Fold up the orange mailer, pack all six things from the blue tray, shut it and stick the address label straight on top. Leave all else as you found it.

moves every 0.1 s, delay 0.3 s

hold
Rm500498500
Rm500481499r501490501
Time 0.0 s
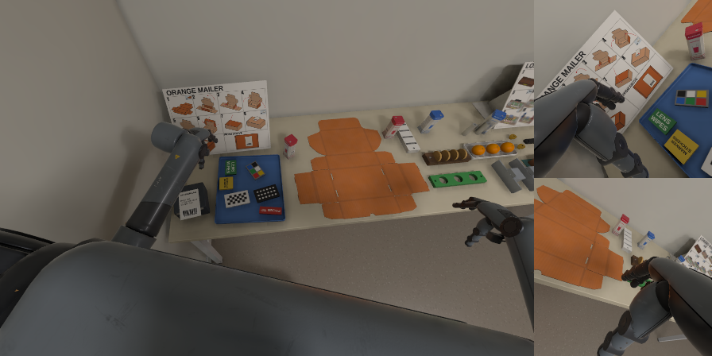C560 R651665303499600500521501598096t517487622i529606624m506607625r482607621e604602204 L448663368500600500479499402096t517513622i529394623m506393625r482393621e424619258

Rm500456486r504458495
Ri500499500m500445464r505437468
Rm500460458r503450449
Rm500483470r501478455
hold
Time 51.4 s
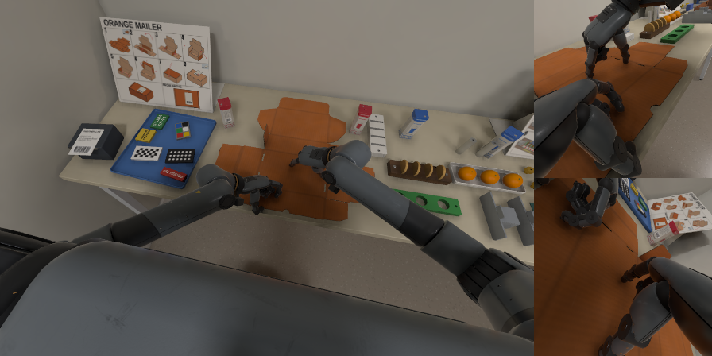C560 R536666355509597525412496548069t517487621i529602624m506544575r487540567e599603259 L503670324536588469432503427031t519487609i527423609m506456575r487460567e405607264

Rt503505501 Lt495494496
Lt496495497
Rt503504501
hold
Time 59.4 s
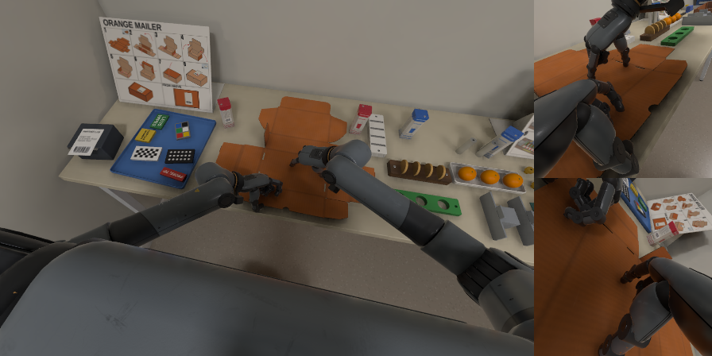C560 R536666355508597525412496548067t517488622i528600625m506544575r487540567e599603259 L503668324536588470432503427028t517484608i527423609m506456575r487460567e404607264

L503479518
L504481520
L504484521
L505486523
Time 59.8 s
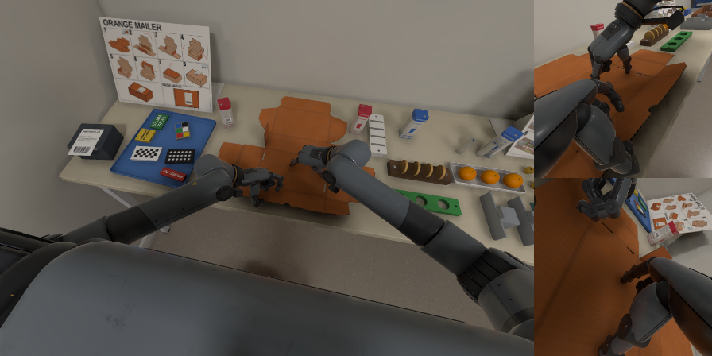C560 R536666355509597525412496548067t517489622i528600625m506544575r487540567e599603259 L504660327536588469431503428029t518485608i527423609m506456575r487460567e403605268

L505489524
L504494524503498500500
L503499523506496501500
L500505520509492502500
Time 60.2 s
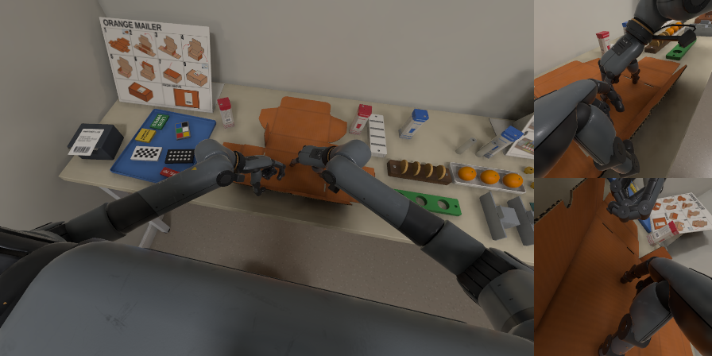C560 R536666355509597525412496548067t517489622i528600625m506544575r487540567e599603259 L506654334536588469431503428028t518484607i527423609m506456575r487460567e405604274

L499508519511489503500
L498507519512488504500t497501499
R504519496 L497505520512487505500
L496505521511486506500t497502500
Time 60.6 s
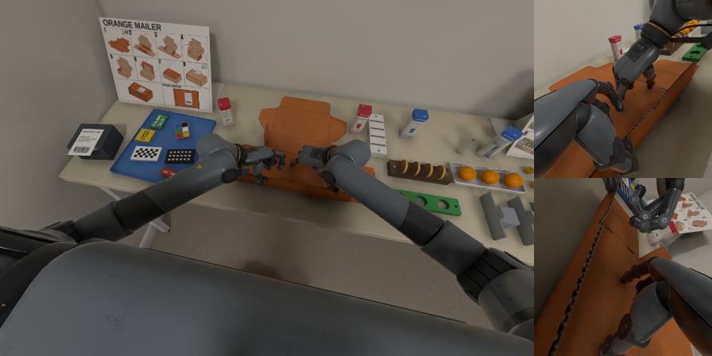C560 R536666354509597525412496548067t517489622i528600625m506544575r487540567e599603259 L506654342536592484439510422026t517482607i527423609m506456575r487460567e408608270

Ri499490502 L497505521509485506500
L499507522507486507500
L501509522506488508500
L501507516504492506500t499500499
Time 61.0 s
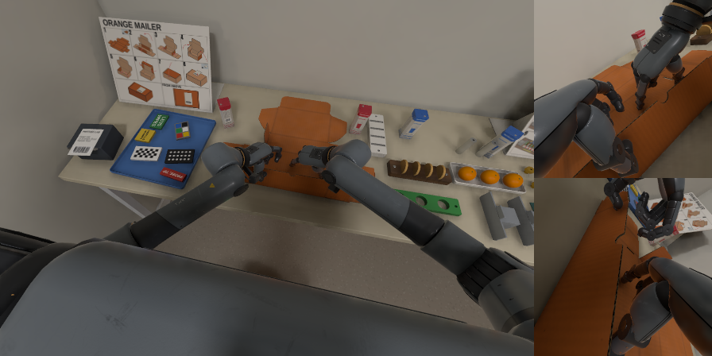C560 R536666354509597524412496548067t517489622i528600625m506544575r487540567e599603259 L504655350529595505454519413028t516484608i527423609m506456575r487460567e418616262

L501504508
Lt500500499
hold
hold
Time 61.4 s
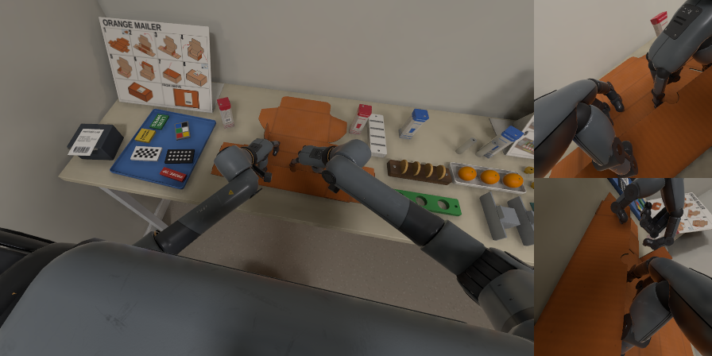C560 R536666354509597524412496548067t517489622i528600625m506544575r487540567e599603259 L503657355520597514464520409029t516485608i527423609m506456575r487460567e426619260

hold
L496498487496502497500t500499499
L491494470493502494500
L486499463492502494500
L484505466493502495500t501501500
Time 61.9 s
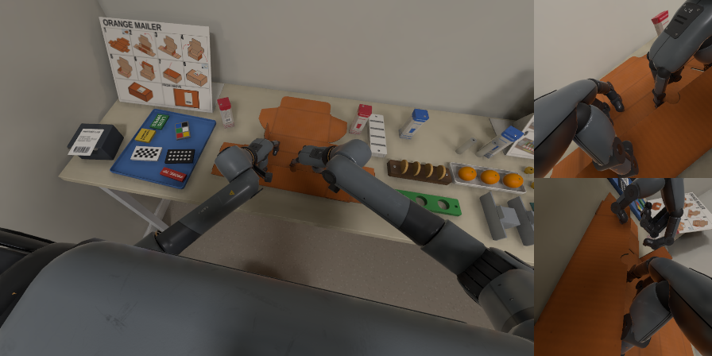C560 R536666354509597524412496548067t517489622i528600625m506544575r487540567e599603259 L503657355521597513464520409029t516485608i527423609m506456575r487460567e424619259

L489505479495501497500
hold
hold
L501502502
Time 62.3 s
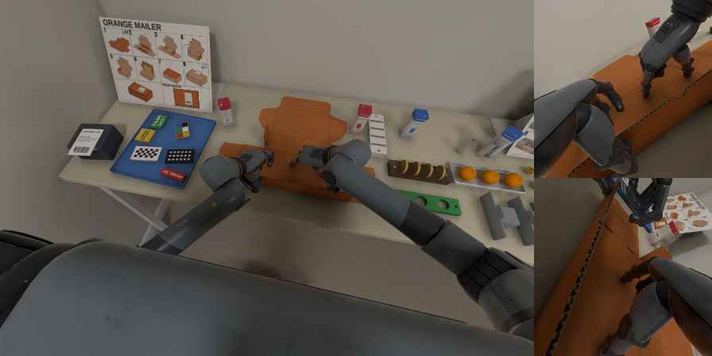C560 R536666354509597524412496548067t517489622i528600625m506544575r487540567e599603259 L497656339528596504463514408028t517484607i527423609m506456575r487460567e416616248

hold
hold
hold
L501501501
hold
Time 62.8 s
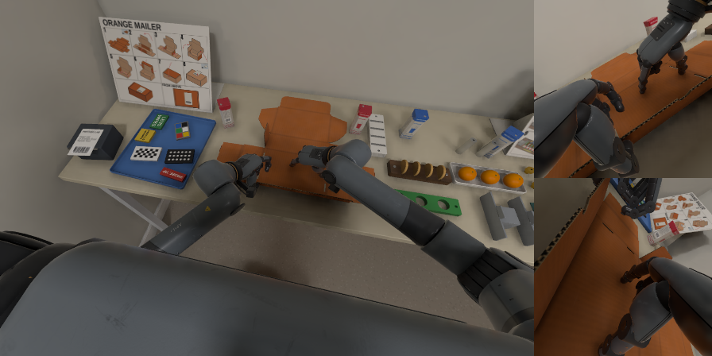C560 R536666354509597524412496547067t517489622i528600625m506544575r487540567e599603259 L497656338529596503463514408028t517484608i527423609m506456575r487460567e416615248

Rt503503500
hold
hold
Rt503503501
hold
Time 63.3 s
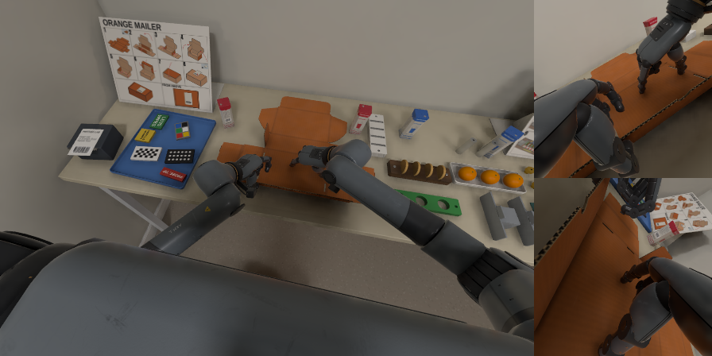C560 R536666354509597524412496548067t517489621i528600625m506544575r487540567e599603259 L497656338529596503463514408028t517484608i527423609m506456575r487460567e416615248

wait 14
Rt502503501
hold
hold
hold
hold
hold
hold
hold
hold
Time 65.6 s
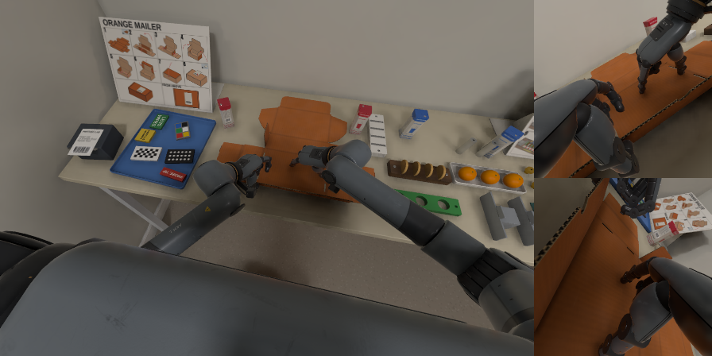C560 R536666354508597524412496548066t517489622i528599625m506544575r487540567e599603259 L497656338529596503463514408028t517484608i527423609m506456575r487460567e416615248

Rt503503500
hold
hold
Rt503504501
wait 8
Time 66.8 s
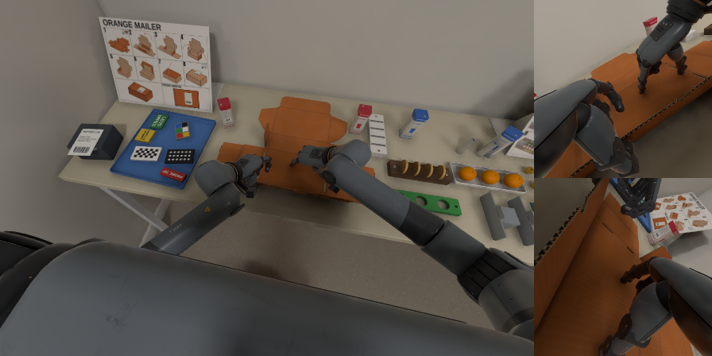C560 R536666354509597524412496548067t517489622i528600625m506544575r487540567e599603259 L497656338529596503463514408028t517484608i527423609m506456575r487460567e416615248

hold
L480501509499501499500t500504504i500496504
L460501516498501497500t500509511i501491511
L459501522497499497500t499511514i500492513
L470501526496497498500
L487499530495496500500t500503504i500497504
L501499532495494501500t500502501i500498501
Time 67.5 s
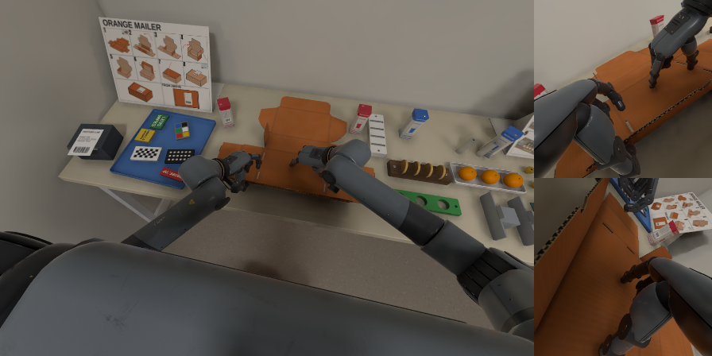C560 R536666354509597524412496548066t517489622i528600625m506544575r487540567e599603259 L485656343532595501463513408041t517493618i527414620m506456575r487460567e407610250

L511497532495491501500t500499500
L517498528494490502500
L525499520495493502500
L530500512496496502500t501497500
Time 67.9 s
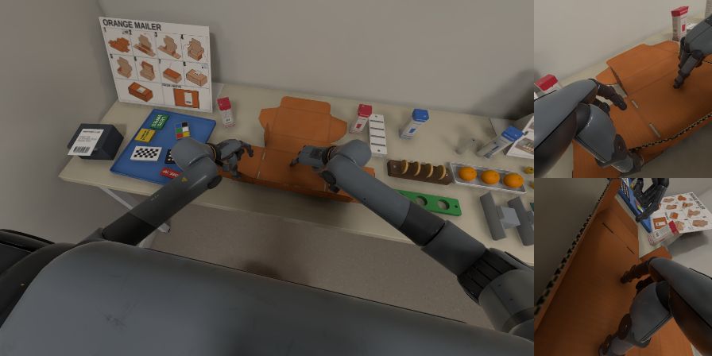C560 R536666354509597524412496548066t517489622i528600625m506544575r487540567e599603259 L483655355532595497472506404048t516499622i527412624m506456575r487460567e410611260

L532504503498499502500
L532507497500501502500t502498500
R503518496 L530511491500503503500t502499500
L527512486500505504500t502500500
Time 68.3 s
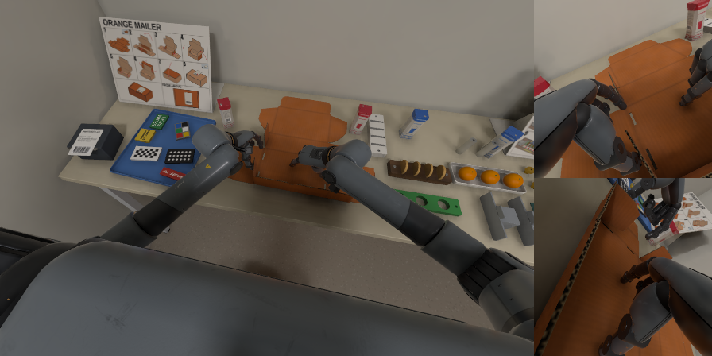C560 R536666354509597524412496548066t517489622i528600625m506544575r487540567e599603259 L494655359530595493478500402046t516496622i527411624m506456575r487460567e420615268

L522513481501506504500
L515511480502506502500t501501500e499501493
L506498491507506501500t501502500
L498485504512506499500t500502500
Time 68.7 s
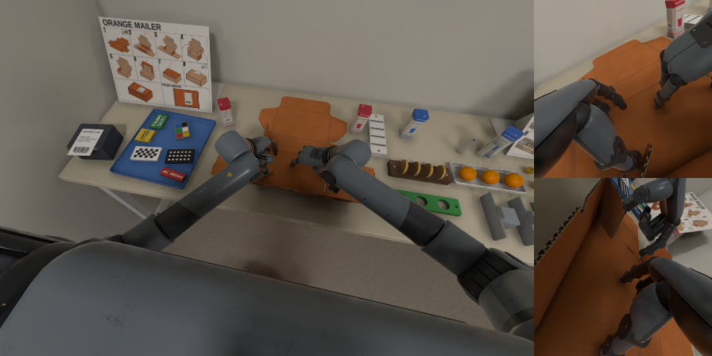C560 R536666354509597524412496548066t517489622i528600625m506544575r487540567e599603259 L505659353524597493472500404044t517495622i527411624m506456575r487460567e426618268

L495478511514507498500
L492479513514507499500
L486481513514507499500t500501500
L481483513513509498500
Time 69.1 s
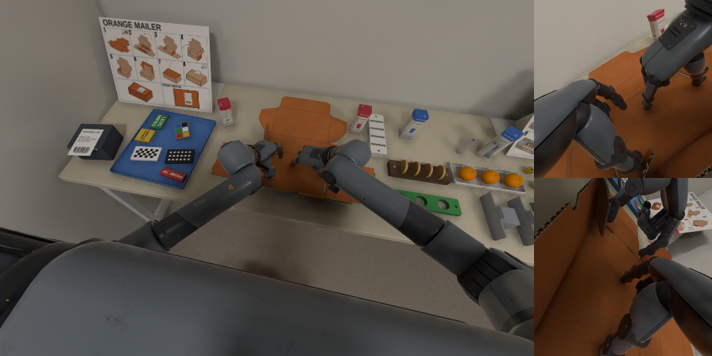C560 R536666354509597524412496548066t517489622i528600625m506544575r487540567e599603259 L506654352524597505463514408046t518496622i527411624m506456575r487460567e421616265

L475485513512510498500t499500500
L473488512510510499500
L482493508506507499500
hold
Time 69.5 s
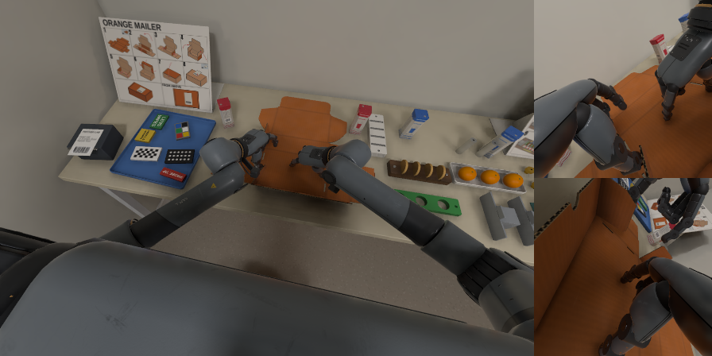C560 R536666354509597524412496548066t517489622i528600625m506544575r487540567e599603259 L498646357528594521452533419046t517497622i527411624m506456575r487460567e411611265

L500501503500500500500
L501502503
hold
hold
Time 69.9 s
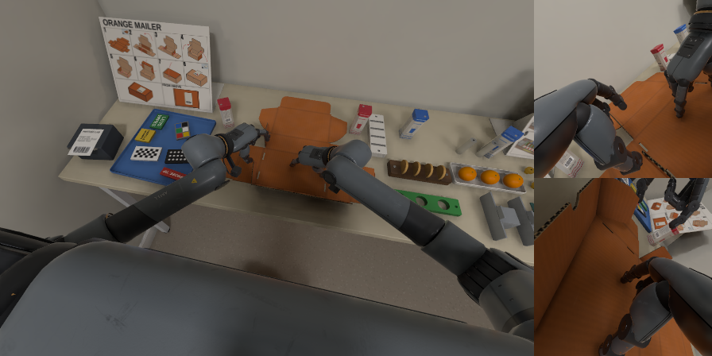C560 R536666354509597524412496548066t517489622i528600625m506544575r487540567e599603259 L494644359530592525447538424046t517496622i527411624m506456575r487460567e405607265

hold
Rt504503501
Lt500500499i500501498
L493507506499505502500t501495494i500506491
L481514512498512503500t500488486i499511486
L473517516497516504500t500490495i500503500m500500499
